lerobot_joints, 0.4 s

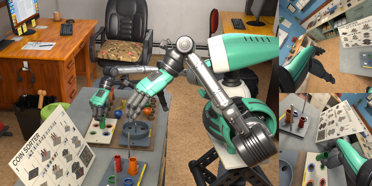R joints 78 55 -63 89 93 -68 -24, 565 -212 144, -1 -1 -100, 60 80 -1, 20, tips 15 29 124, 24 64 126, 6 64 125, -10 41 57, -22 41 52. L joints 140 64 -81 96 -92 110 -136, 425 331 481, 0 -1 -100, -96 -26 0, 96, tips 15 12 123, 21 -106 124, 4 -106 125, -13 -107 122, -28 -104 102. Torso joints 267. Base. Camera 548 1185 977, -10 -89 -45, -99 11 1
{"right_j1.pos": 77.6, "right_j2.pos": 54.7, "right_j3.pos": -63.2, "right_j4.pos": 89.2, "right_j5.pos": 93.4, "right_j6.pos": -67.7, "right_j7.pos": -23.8, "right_grip.pos": 21, "right_thumb_x.pos": 15.1, "right_thumb_y.pos": 29.1, "right_thumb_z.pos": 124.4, "right_index_x.pos": 23.8, "right_index_y.pos": 64.4, "right_index_z.pos": 125.5, "right_middle_x.pos": 5.8, "right_middle_y.pos": 64.5, "right_middle_z.pos": 125.0, "right_ring_x.pos": -10.2, "right_ring_y.pos": 41.3, "right_ring_z.pos": 56.7, "right_little_x.pos": -21.7, "right_little_y.pos": 41.3, "right_little_z.pos": 51.5, "left_j1.pos": 139.6, "left_j2.pos": 63.7, "left_j3.pos": -80.9, "left_j4.pos": 96.4, "left_j5.pos": -92.4, "left_j6.pos": 110.3, "left_j7.pos": -136.1, "left_grip.pos": 100, "left_thumb_x.pos": 15.1, "left_thumb_y.pos": 12.0, "left_thumb_z.pos": 123.1, "left_index_x.pos": 21.1, "left_index_y.pos": -105.7, "left_index_z.pos": 124.2, "left_middle_x.pos": 4.0, "left_middle_y.pos": -106.2, "left_middle_z.pos": 125.3, "left_ring_x.pos": -12.5, "left_ring_y.pos": -106.9, "left_ring_z.pos": 121.5, "left_little_x.pos": -28.1, "left_little_y.pos": -104.4, "left_little_z.pos": 102.2, "t1.pos": 267.3, "forward.pos": 0.0, "left.pos": 0.0, "turn_left.pos": 0.0}

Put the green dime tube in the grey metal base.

{"right_j1.pos": 81.5, "right_j2.pos": 45.8, "right_j3.pos": -67.5, "right_j4.pos": 95.1, "right_j5.pos": 84.8, "right_j6.pos": -66.2, "right_j7.pos": -6.2, "right_grip.pos": 6, "right_thumb_x.pos": 16.1, "right_thumb_y.pos": 43.8, "right_thumb_z.pos": 120.5, "right_index_x.pos": 22.9, "right_index_y.pos": 58.0, "right_index_z.pos": 123.7, "right_middle_x.pos": 5.7, "right_middle_y.pos": 58.3, "right_middle_z.pos": 122.9, "right_ring_x.pos": -10.4, "right_ring_y.pos": 41.5, "right_ring_z.pos": 56.7, "right_little_x.pos": -21.6, "right_little_y.pos": 42.2, "right_little_z.pos": 50.6, "left_j1.pos": 139.7, "left_j2.pos": 63.6, "left_j3.pos": -80.9, "left_j4.pos": 96.3, "left_j5.pos": -92.4, "left_j6.pos": 110.3, "left_j7.pos": -136.2, "left_grip.pos": 100, "left_thumb_x.pos": 15.1, "left_thumb_y.pos": 12.0, "left_thumb_z.pos": 123.1, "left_index_x.pos": 21.1, "left_index_y.pos": -105.7, "left_index_z.pos": 124.2, "left_middle_x.pos": 4.0, "left_middle_y.pos": -106.2, "left_middle_z.pos": 125.3, "left_ring_x.pos": -12.5, "left_ring_y.pos": -106.9, "left_ring_z.pos": 121.5, "left_little_x.pos": -28.1, "left_little_y.pos": -104.4, "left_little_z.pos": 102.2, "t1.pos": 266.8, "forward.pos": 0.0, "left.pos": -0.1, "turn_left.pos": 0.0}
